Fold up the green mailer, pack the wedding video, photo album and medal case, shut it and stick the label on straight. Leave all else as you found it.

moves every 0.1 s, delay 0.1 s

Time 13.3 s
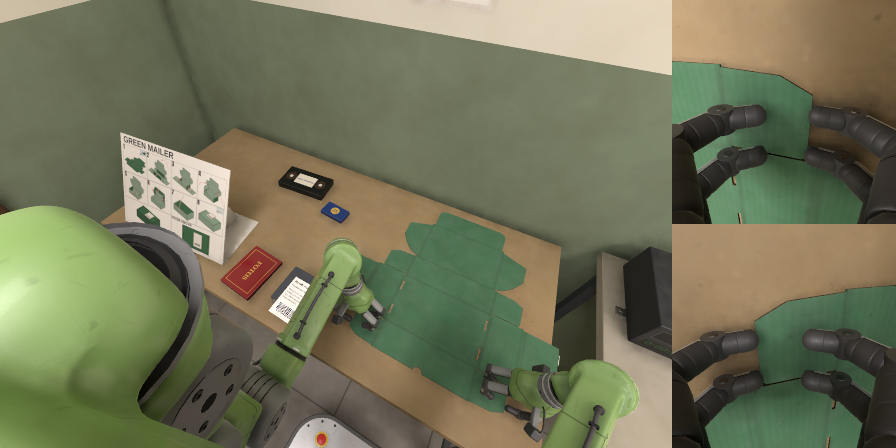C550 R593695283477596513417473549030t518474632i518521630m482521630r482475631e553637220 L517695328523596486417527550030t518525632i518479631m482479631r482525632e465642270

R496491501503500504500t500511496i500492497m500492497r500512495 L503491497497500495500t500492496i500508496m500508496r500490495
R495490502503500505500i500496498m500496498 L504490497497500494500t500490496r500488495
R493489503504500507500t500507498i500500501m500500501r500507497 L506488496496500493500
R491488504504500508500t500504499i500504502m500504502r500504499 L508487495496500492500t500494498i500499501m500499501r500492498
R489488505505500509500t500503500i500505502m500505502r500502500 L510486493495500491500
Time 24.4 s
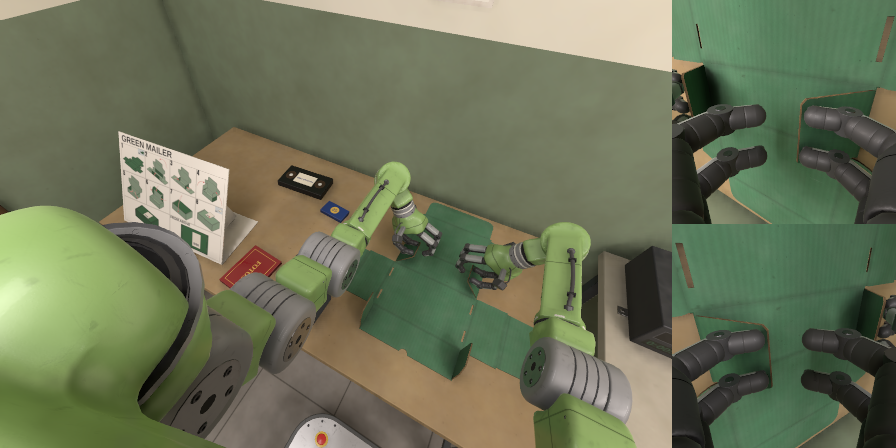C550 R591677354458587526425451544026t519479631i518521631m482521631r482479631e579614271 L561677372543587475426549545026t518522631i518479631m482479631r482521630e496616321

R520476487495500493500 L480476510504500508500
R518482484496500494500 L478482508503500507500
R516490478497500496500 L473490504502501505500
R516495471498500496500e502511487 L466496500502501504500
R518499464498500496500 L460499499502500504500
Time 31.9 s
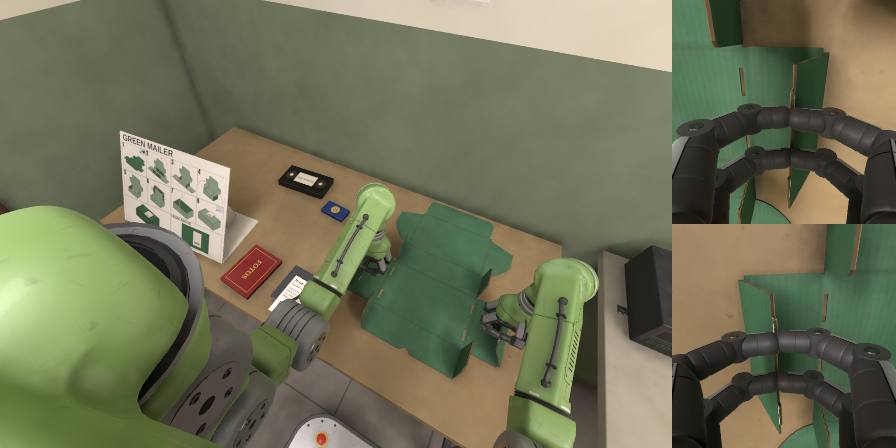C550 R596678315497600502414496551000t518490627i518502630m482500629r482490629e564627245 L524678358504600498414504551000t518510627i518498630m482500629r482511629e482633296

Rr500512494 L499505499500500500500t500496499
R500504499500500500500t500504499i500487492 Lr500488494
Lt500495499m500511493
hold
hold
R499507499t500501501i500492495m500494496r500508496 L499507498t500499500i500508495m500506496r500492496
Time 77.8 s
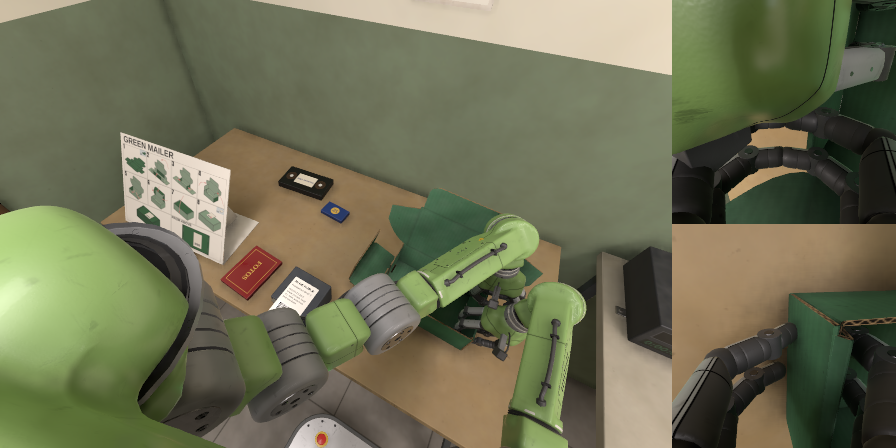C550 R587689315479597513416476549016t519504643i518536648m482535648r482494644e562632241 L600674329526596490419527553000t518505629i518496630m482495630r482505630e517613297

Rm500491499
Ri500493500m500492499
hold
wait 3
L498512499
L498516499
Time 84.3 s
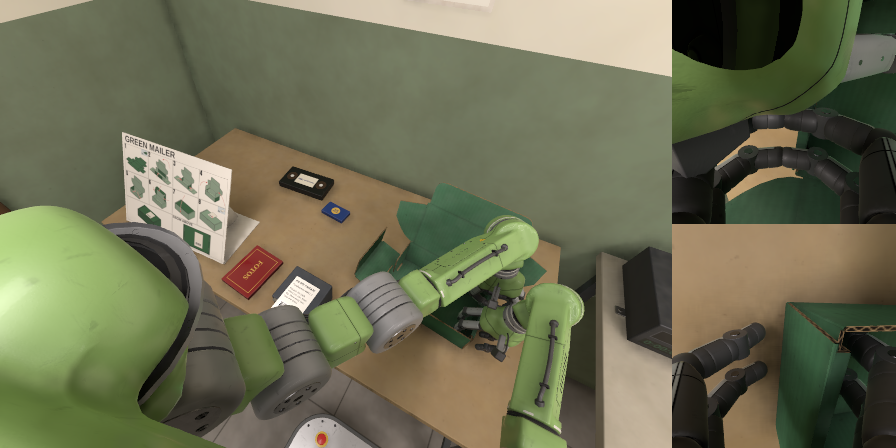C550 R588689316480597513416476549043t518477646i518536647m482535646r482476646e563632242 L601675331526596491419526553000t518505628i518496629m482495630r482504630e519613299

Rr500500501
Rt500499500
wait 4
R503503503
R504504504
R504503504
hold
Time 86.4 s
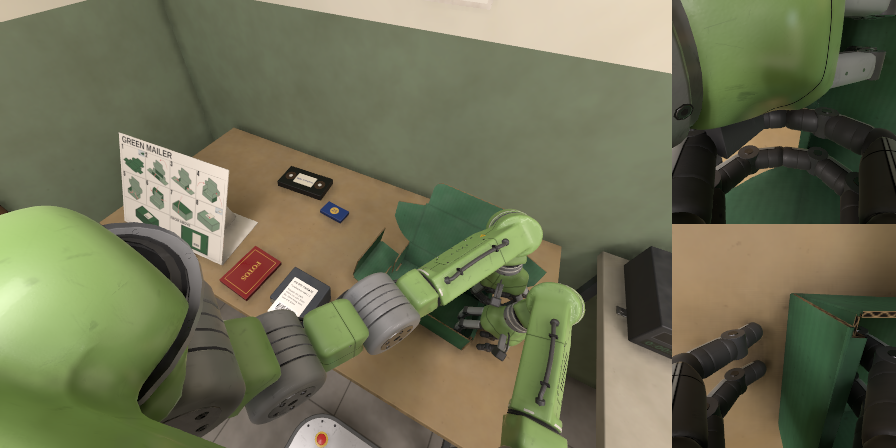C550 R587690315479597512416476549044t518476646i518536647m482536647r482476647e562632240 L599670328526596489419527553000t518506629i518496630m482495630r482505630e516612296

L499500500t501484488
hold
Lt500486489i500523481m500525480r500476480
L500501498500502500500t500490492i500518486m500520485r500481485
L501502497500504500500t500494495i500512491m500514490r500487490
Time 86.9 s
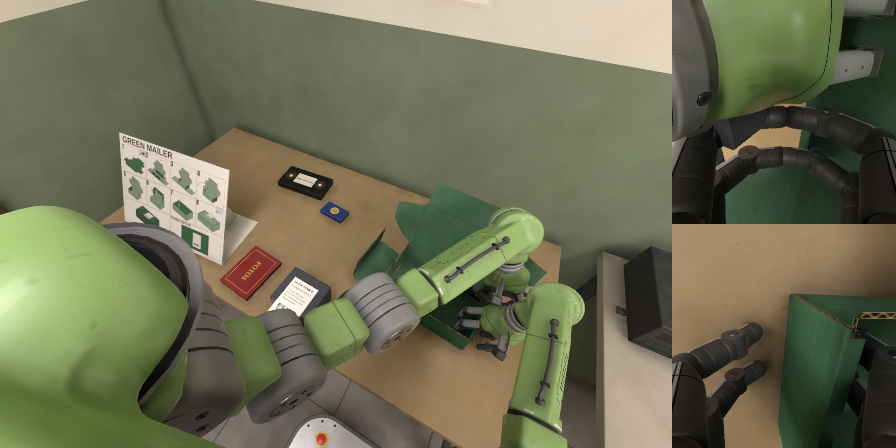C550 R587690315479597512416476549044t518476646i518536647m482536647r482476647e562632240 L599669329526596489420527553000t519506629i518496630m482495630r482505630e516612296

L502502497500505500500t500499498i500506496m500508495r500493495
L503503497500505500500t500503500i500499499m500501498r500499498
L502506498
L499510499m500501498r500499499
L498510499t500497499i500505497m500506496r500494497
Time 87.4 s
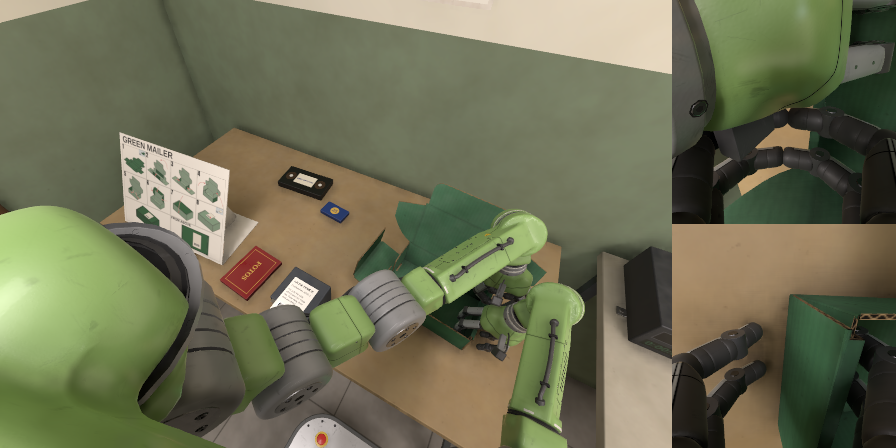C550 R587690315479597512416476549044t518476646i518536647m482536647r482476647e562632240 L601672327524596487423527558000t519509629i518495630m482494630r482506630e518611297

L498509499500500499500t500490494i500515489m500516488r500485489
L498508500t500485488i500522480m500523479r500477479
L498509500t500485489i500523480m500524479r500477480
L498512500t500484489r500476481
L498515499i500523482m500525481
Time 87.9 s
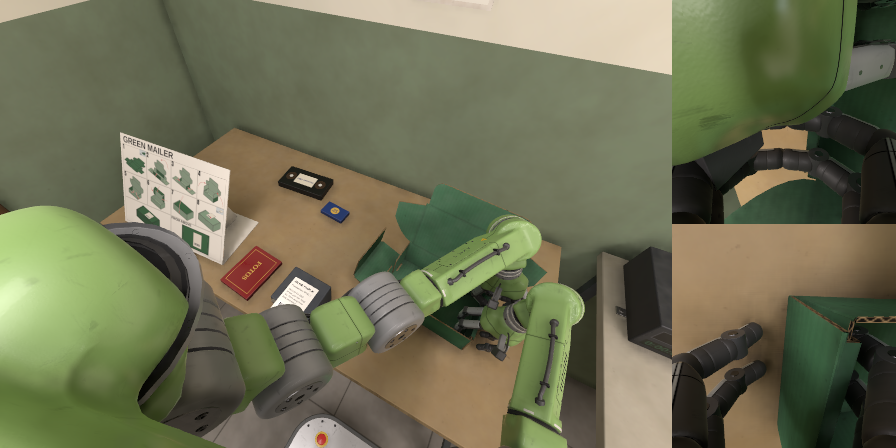C550 R587690316479597513416476549044t518476646i518536647m482536647r482476647e562632241 L601675328526596488424528559000t519507627i518497628m482494628r482505628e518612298

L498518499
L498521499m500526480r500475481
L498524499i500524481
L498525498t499485491
L497525499r500475480
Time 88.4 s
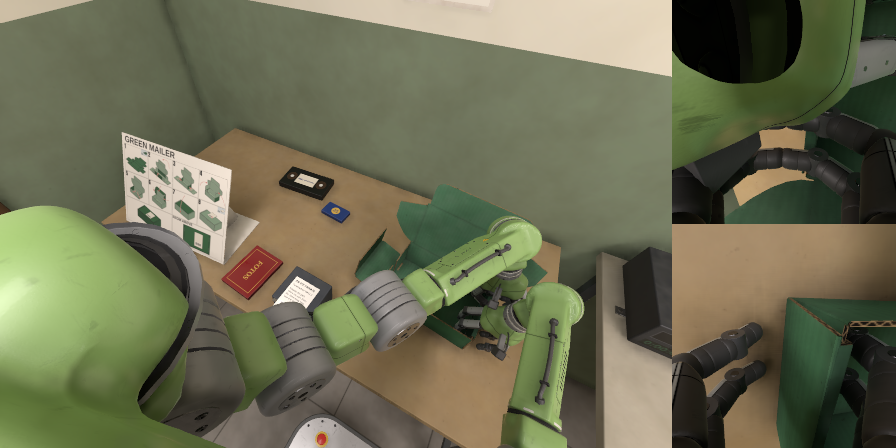C550 R588690316480597513416476549044t518476646i518536647m482536647r482476647e564632242 L602676329525596489423527558000t519506627i518496628m482494629r482504628e520612299

L497525499i500525481m500527479
Lt500485490r500474480
hold
Lm500528479
L497522499
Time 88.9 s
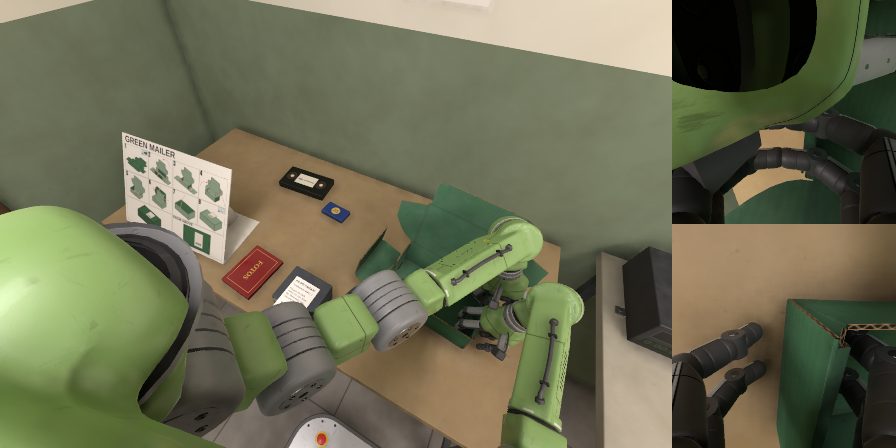C550 R588690316480597513416476549044t518476646i518536647m482536647r482476647e564632242 L602676330525596490423526558000t519505627i518496628m482494629r482504629e521612299

L498518499
L498512498
L498506498
L499498498
L499489498t500484489i500525480
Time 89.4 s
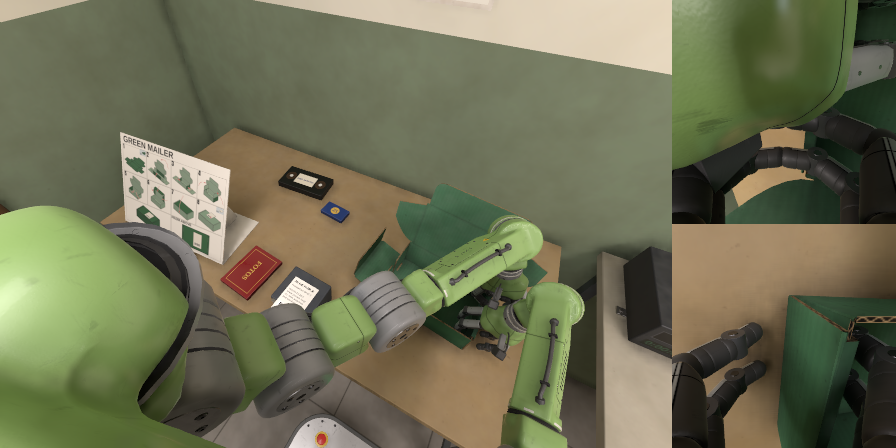C550 R588690316479597512416476549044t518476646i518536647m482536647r482476647e562632241 L601675328524596489423526558000t519506628i518496629m482495630r482504630e519612297

L499483498r500473478
L498483498
L498491498m500527477
L498497499
hold
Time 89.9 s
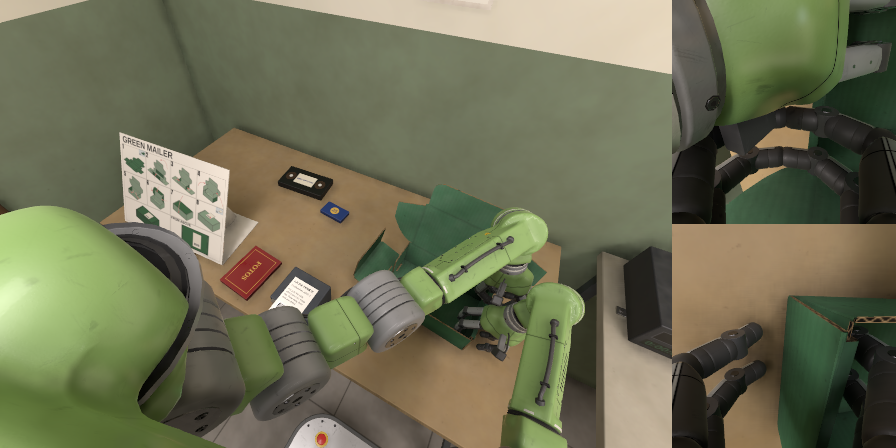C550 R587690315479597512416476549044t518476646i518536647m482536647r482476647e562632240 L601669327525596487424528559000t519506629i518496629m482495630r482505630e518611297

hold
L496493503t500485489i500524480m500526478r500475479
Re501499501 L491486506t500496499i500512495m500514494r500486494e496501503
L483483511t500521514i500483511m500481513r500519513
L476484516t500541517i500456516m500453516r500547516
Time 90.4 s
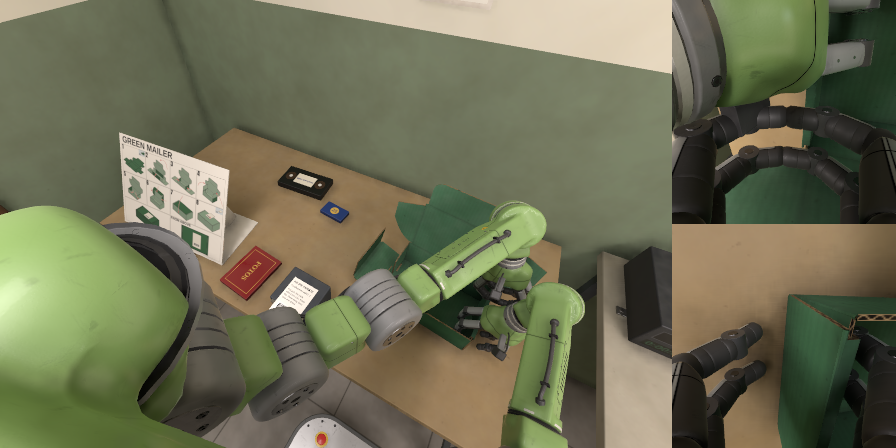C550 R587690315479597512416476549044t518476646i518536647m482536647r482476647e562632240 L598666329525596487424528558000t519507630i518496631m482494632r482505632e516611297

L470489521t500542513i500449514m500453512r500548512
L465496524499500501500t500528504i500464506m500467504r500534504
L461500527t500511500r500513499
R499499500 L459499528499500501500m500496499
R499493499 L456499525t500502500i500499500r500501500
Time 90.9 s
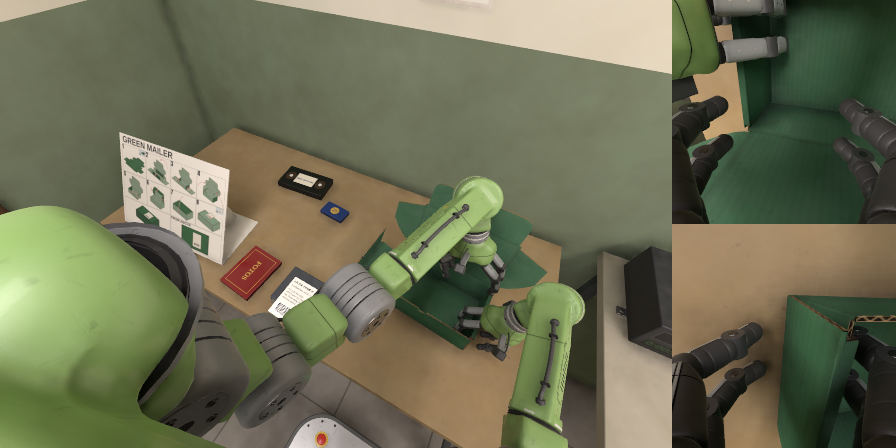C550 R587690315479597512416476549044t518476646i518536647m482536647r482476647e562632240 L580662342525596487424528558090t519553646i518446647m482446647r482554646e507613301

R499485499 L454498522499500501500
R499476499 L452497517i500501500
R499470499 L451496514499500501500t500499500m500501500r500499500e478506501
R499467501e502490503 L451496512e478506501
R497468503499501499500 L451496513499500502500i500501500
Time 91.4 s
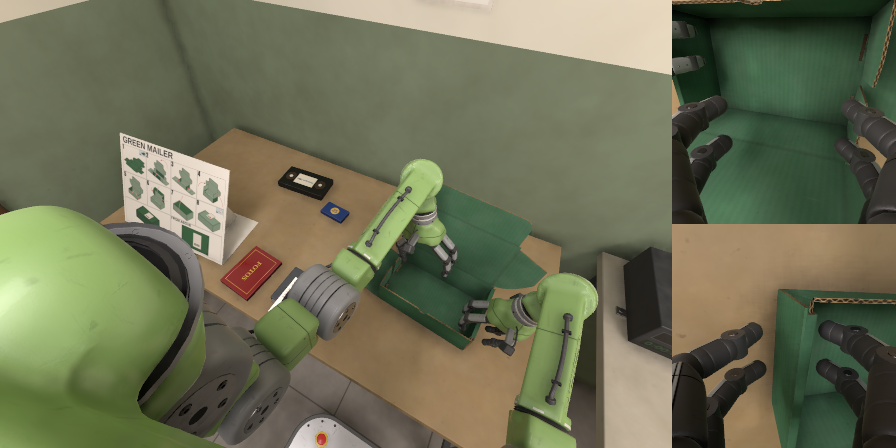C550 R587679315480597513416476549044t518476646i518536647m482536647r482476647e562629240 L555661353524596485423528558092t519554647i518446647m482446646r482554647e494617303

R493476510497502497500 L451497513r500499500
R488485518496502495500 L452496513
R484493525495503493500 L452496513498500500500
R482499529495504492500 L452497514497500498500
R482501528495504492500 L458498515494500494500
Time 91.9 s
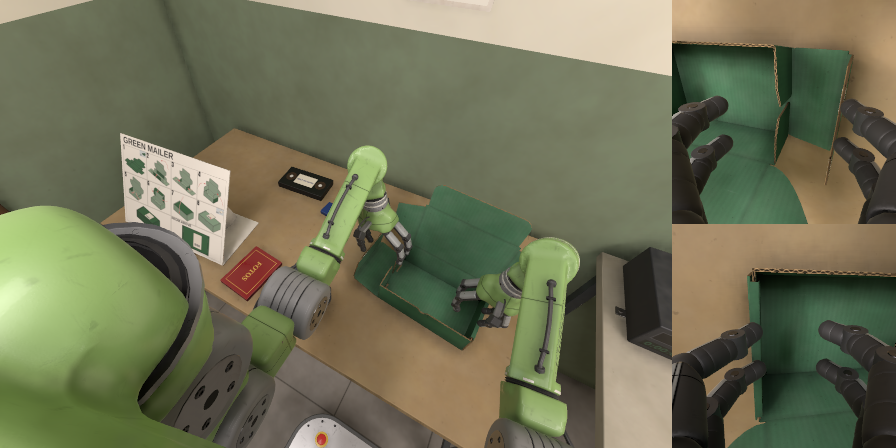C550 R582670324489599507417487554044t518476646i518536647m482536647r482476647e562624248 L529659361524596483423530557091t519553647i518447647m482447646r482553646e482617303

R483501525495504492500 L466500515492501491500
R487501520497503494500 L477500512493501491500
R492500513498502496500 L486500508495500493500
R496499505 L494499503497500496500
L499498499
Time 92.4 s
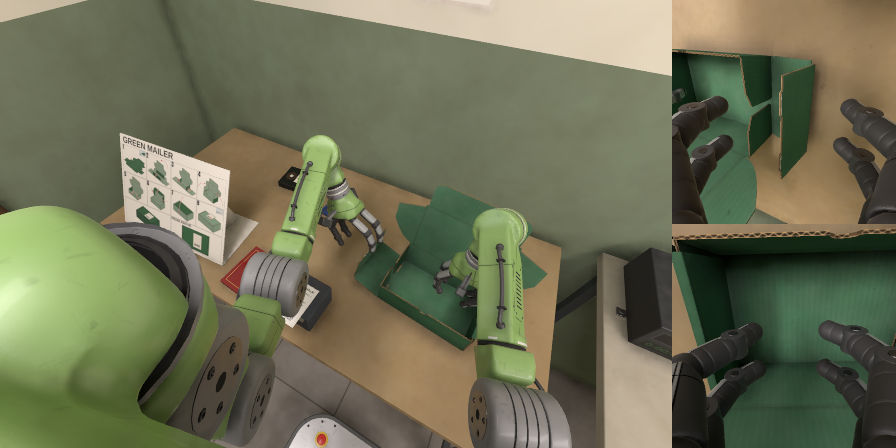C550 R576671335500600499420501559044t518476646i518536647m482536647r482476647e559619260 L515659367538588472429547553090t519553647i518447647m482447646r482553646e474613309

R500499498501500500500 L500498498
hold
hold
hold
R500499498
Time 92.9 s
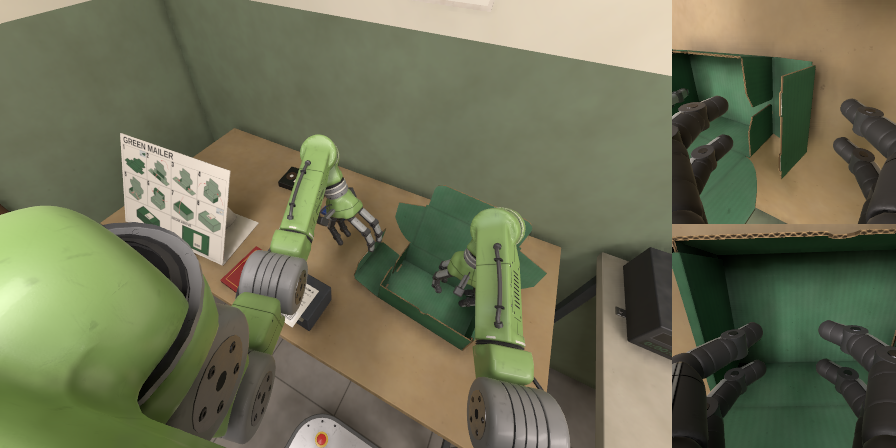C550 R575671336500600500420500559044t518476646i518536647m482536647r482476647e558619261 L515659367538588472429547553090t519553647i518447647m482447646r482553646e474613310

R499498496
R499498496
hold
hold
R500499499
hold
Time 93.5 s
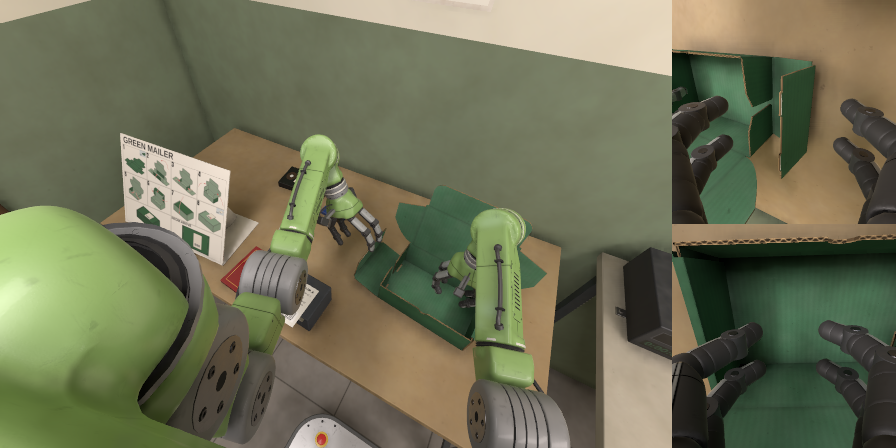C550 R575671335500600500420500559044t518476646i518536647m482536647r482476647e558619260 L515659367538588472429547553090t519553647i518447647m482447646r482553646e474613310

Lt500484500i500495501m500496501r500483500
Lt500476500i500489499m500490499r500482500
Li500482496m500482496r500483500
Li500482495m500482495r500488500
Li500482494m500482494
Li500485494m500486495
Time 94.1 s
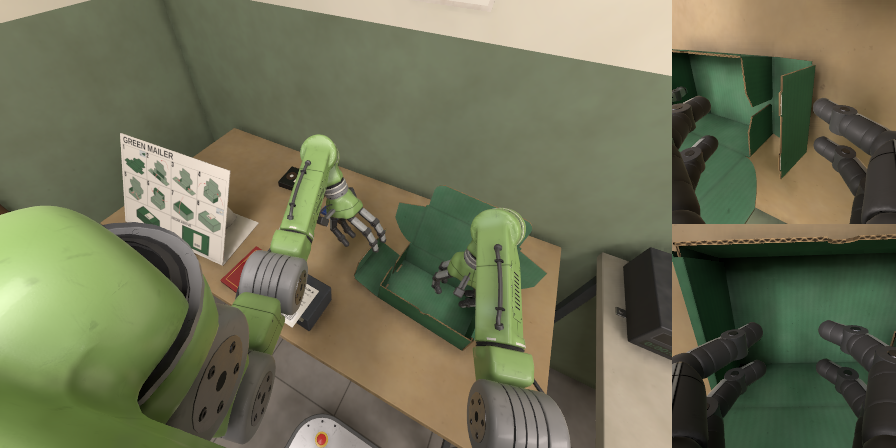C550 R575670335500600500420500559044t518476646i518536647m482536647r482476647e558619260 L515659367538588472429547553086t519530647i518427643m482428643r482532647e474613310

Li500488495m500489496
Li500491496m500492497
Li500493497m500493497
Li500494497m500494497
Li500494497m500494497
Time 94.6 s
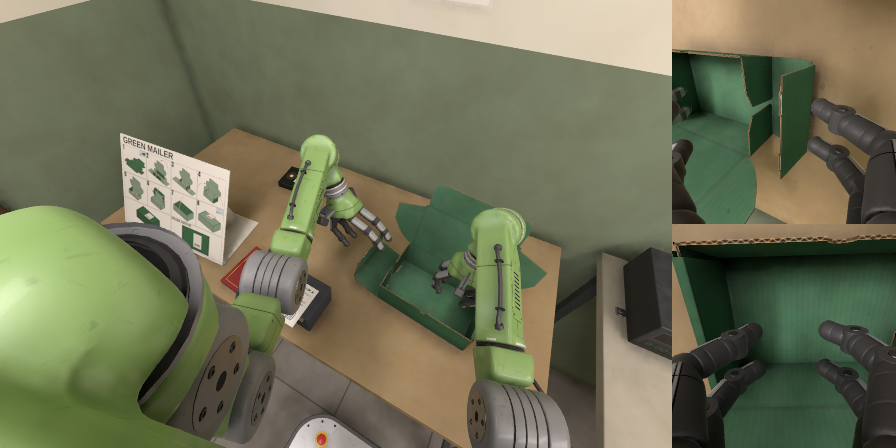C550 R575670335500600500420500559044t518476646i518536647m482536647r482476647e558619260 L515659367538588472429547553102t519529647i518412637m482413638r482530647e474613310

Li500494497m500495498
Li500495497m500496498
Lt500499500i500495497m500496498
Li500495497m500495498
L501499498i500496497m500496497
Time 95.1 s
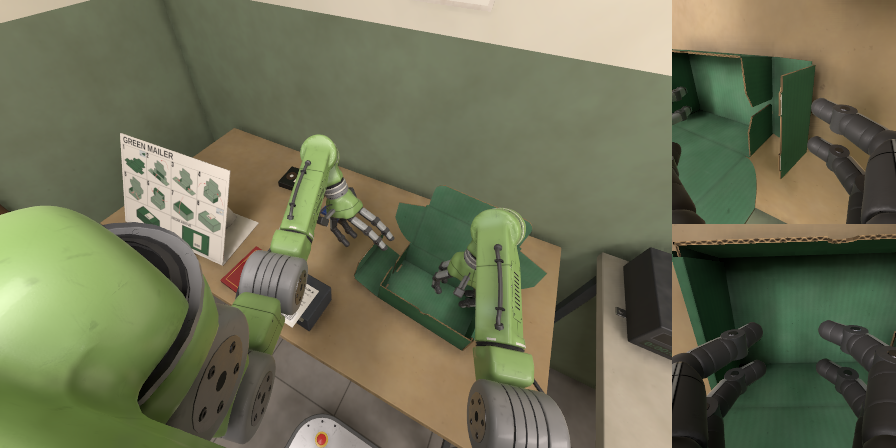C550 R575670335500600500420500559044t518476646i518536647m482536647r482476647e558619260 L515659367538588472429547553110t519529647i518403633m482406634r482530647e474613310

Lt500499499i500496497m500495496
Lm500495496
Lt500499499m500496497
Lm500498499
R500500499t500489499i500506497m500505497r500486498 Lt500499500
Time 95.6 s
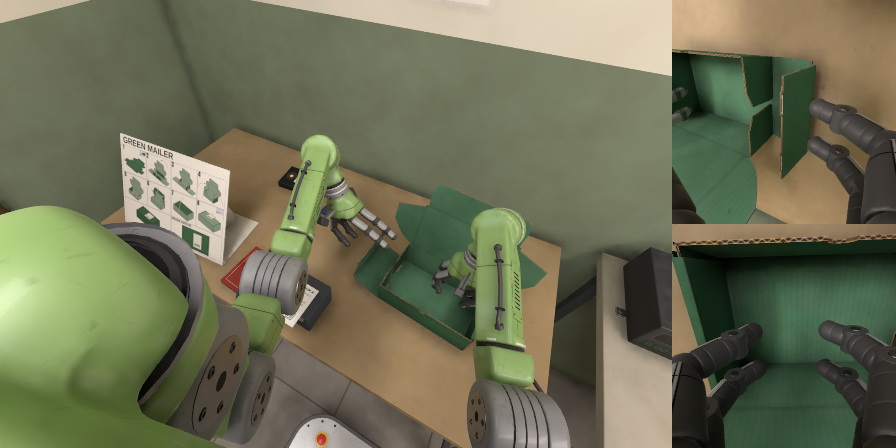C550 R575670335500600500420500559044t518476646i518536647m482536647r482476647e558619260 L515659367538588472429547553115t519528646i518397628m482397629r482530647e474613310

R500507498t500487492i500500489m500500489r500488489 L500505499499500498500
R501516498t500494487i500494484m500494484r500495484 L499512500497500496500
R501528498t500503487i500492488m500492488r500502487 L499522501495500493500
R501536499t500506492i500491494m500490494r500508494 L500531501494500491500
R501538499i500490498m500490498r500510498 L501539499492500490500
